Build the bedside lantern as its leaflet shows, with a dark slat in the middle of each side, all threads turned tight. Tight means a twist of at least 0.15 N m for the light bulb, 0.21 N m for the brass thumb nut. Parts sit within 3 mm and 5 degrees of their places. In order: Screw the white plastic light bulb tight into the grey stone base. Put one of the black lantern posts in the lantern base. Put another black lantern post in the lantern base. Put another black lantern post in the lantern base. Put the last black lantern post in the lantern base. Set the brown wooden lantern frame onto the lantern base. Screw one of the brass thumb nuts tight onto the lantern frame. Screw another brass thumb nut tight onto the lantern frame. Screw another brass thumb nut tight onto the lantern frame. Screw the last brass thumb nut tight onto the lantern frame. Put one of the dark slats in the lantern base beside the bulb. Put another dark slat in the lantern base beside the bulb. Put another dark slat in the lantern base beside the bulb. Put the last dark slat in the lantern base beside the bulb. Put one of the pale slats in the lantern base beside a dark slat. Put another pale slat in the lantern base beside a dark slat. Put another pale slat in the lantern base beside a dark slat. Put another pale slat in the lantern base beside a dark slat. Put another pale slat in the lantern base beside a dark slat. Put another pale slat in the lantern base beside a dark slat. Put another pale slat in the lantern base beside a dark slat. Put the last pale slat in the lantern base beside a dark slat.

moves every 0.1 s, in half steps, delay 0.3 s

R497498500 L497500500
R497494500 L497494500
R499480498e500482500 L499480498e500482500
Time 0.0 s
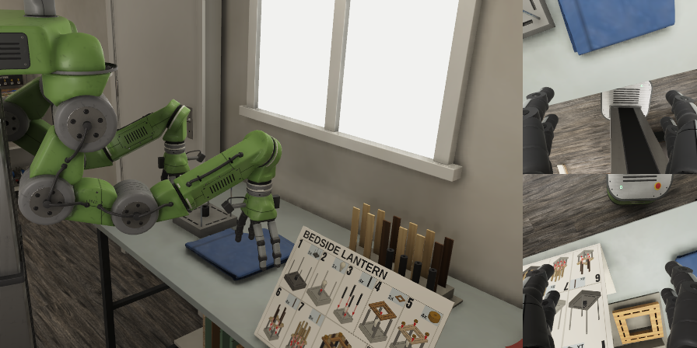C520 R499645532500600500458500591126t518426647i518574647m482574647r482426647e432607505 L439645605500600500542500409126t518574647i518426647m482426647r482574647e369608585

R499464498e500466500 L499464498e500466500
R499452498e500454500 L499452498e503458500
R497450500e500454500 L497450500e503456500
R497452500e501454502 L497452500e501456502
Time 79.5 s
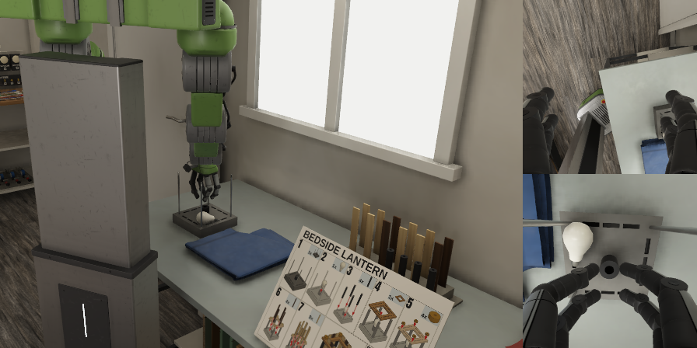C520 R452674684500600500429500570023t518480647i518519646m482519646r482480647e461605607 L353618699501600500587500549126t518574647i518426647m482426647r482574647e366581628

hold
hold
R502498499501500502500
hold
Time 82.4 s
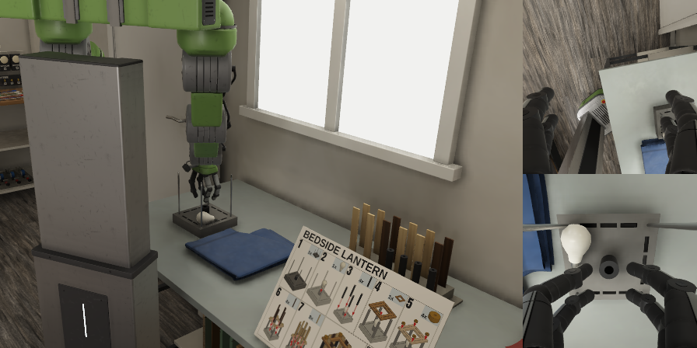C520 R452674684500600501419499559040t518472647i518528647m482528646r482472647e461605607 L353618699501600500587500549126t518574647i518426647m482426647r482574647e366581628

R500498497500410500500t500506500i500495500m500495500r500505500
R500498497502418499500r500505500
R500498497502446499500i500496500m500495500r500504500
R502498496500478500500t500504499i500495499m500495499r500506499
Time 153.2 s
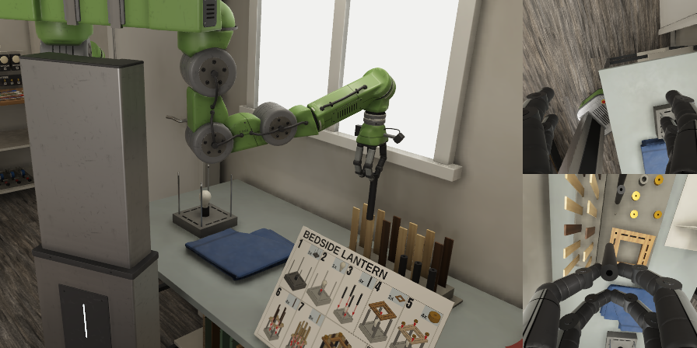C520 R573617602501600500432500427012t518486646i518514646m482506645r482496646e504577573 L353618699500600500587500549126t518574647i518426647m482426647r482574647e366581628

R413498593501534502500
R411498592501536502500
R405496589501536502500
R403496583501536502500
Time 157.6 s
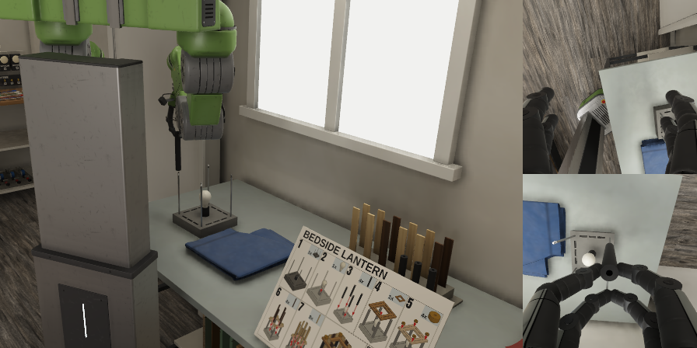C520 R431618688500600500425500566012t518486645i518514646m482506645r482496646e450582617 L353618699501600500587500549126t518574647i518426647m482426647r482574647e366581628

R500506497
R500508497
R502506496
hold
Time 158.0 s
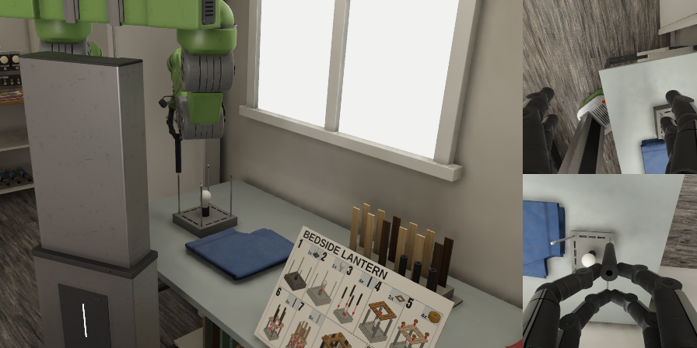C520 R432620688500600500425500566012t518486645i518514646m482506645r482496646e450582617 L353618699501600500587500549126t518574647i518426647m482426647r482574647e366581628

hold
hold
R502516496
R500538497
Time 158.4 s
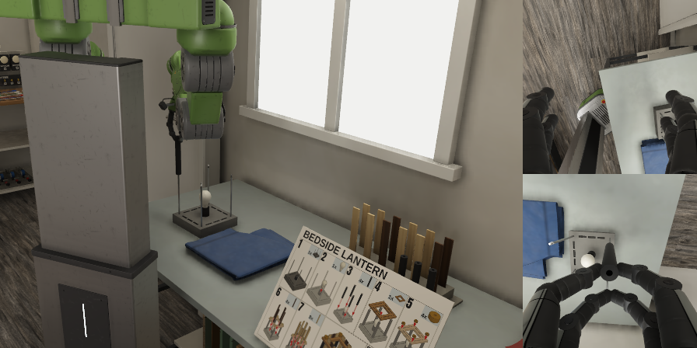C520 R432621688500600500425500566012t518486645i518514646m482506645r482496646e450583617 L353618699501600500587500549126t518574647i518426647m482426647r482574647e366581628

R500548497
R502550499
R502552496
R502552496
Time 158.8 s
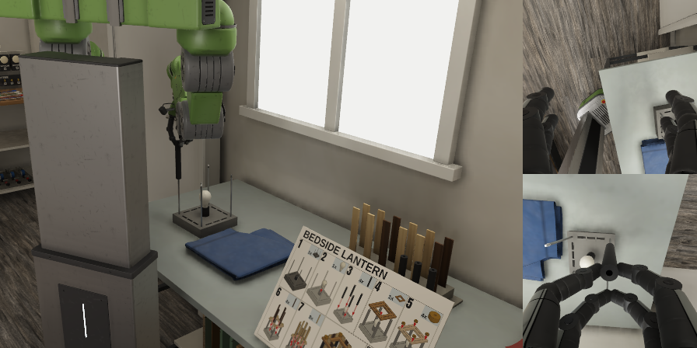C520 R431628688500600500425500566012t518486645i518514646m482506645r482496646e450588616 L353618699501600500587500549126t518574647i518426647m482426647r482574647e366581628

R502552496
R502550496
R502550496
R500552497
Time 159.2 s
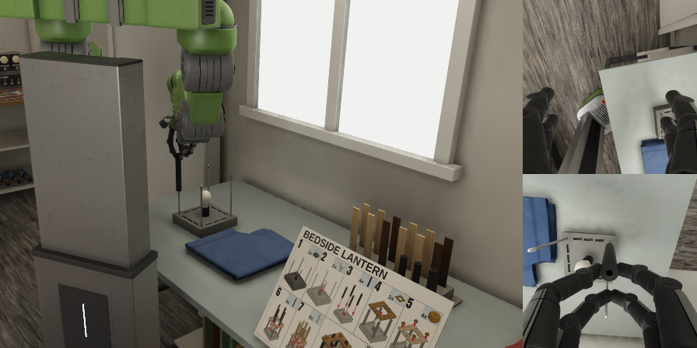C520 R431640688500600500425500566012t518486645i518514646m482506645r482496646e451593615 L353618699501600500587500549126t518574647i518426647m482426647r482574647e366581628

R502552499
R502550496e500520500
R502542496
R502532496
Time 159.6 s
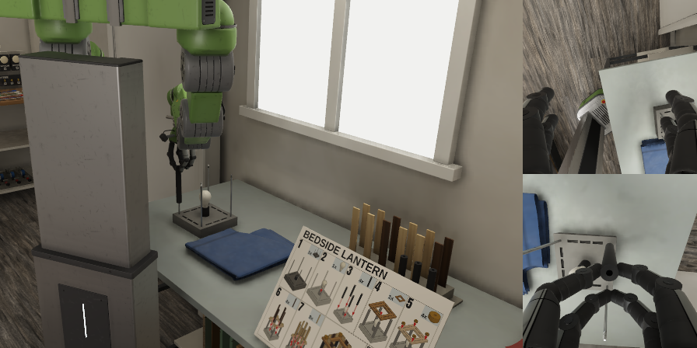C520 R431652688500600500425500566012t518486645i518514646m482506645r482496646e451597613 L353618699501600500587500549126t518574647i518426647m482426647r482574647e366581628

R502520496
R502512496
R500504497
hold
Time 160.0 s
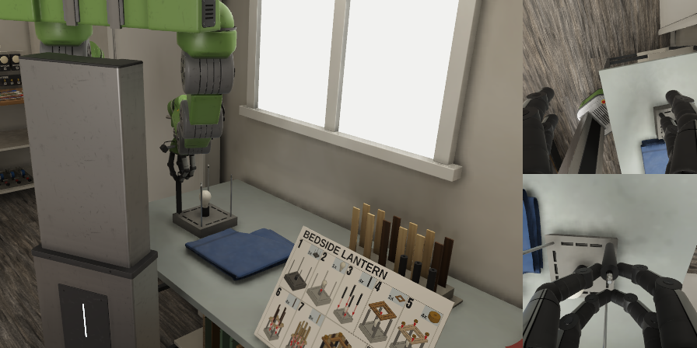C520 R432659688500600500425500566012t518486645i518514646m482506645r482496646e451600613 L353618699501600500587500549126t518574647i518426647m482426647r482574647e366582628

hold
Rt500518492i500474487m500475485r500526484
Rt500506498i500490497m500491496r500510496
Rt500499500i500501500m500501500r500499500
Rt500499500i500501500m500501500
R503500497t500499499i500502499m500501499r500498499
Rt500498499m500501499r500498499
Rt500494500i500505500m500507500r500494500
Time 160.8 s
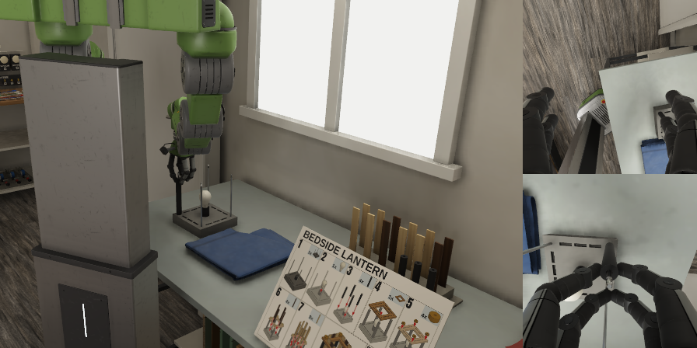C520 R431660688500600500425500566015t518485646i518515646m482507646r482495647e451600613 L353618699501600500587500549126t518574647i518426647m482426647r482574647e366582628

Rt500491501i500509501m500513501r500485501
Rt500493501i500507501m500513501r500485501
Rt500498501i500503501r500489500
R500496497t500499500i500501500m500506500r500493499
